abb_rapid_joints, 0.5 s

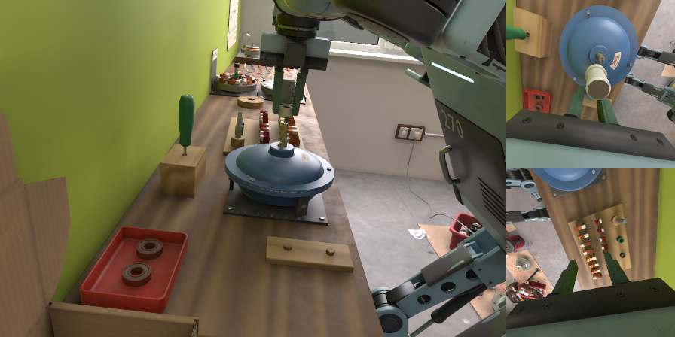R joints 140 61 -87 116 -72 104 -30, 431 -295 249, 1 -1 -100, 100 -5 1, 50. L joints 139 18 -93 101 -72 89 -6, 446 23 209, 1 0 -100, -100 -3 -1, 24. Torso joints 374. Base. Camera 484 689 387, 1 -91 -42, -99 -6 9
T_ROB_R: MoveAbsJ [140.2,60.7,-87.4,115.8,-72.3,104.1,-29.9], vmax, fine, tool0;
T_ROB_R: g_MoveTo 49.8;
T_ROB_L: MoveAbsJ [139.0,17.7,-93.4,101.3,-71.7,88.9,-5.6], vmax, fine, tool0;
T_ROB_L: g_MoveTo 23.7;
Set_torso [374.5];
Set_base [0.0,0.0,0.0];

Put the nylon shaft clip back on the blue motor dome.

T_ROB_R: MoveAbsJ [142.3,69.3,-87.4,120.2,-70.7,106.6,-33.5], vmax, fine, tool0;
T_ROB_L: MoveAbsJ [138.3,9.0,-93.8,96.0,-71.8,86.9,-2.5], vmax, fine, tool0;
T_ROB_L: g_MoveTo 0.3;
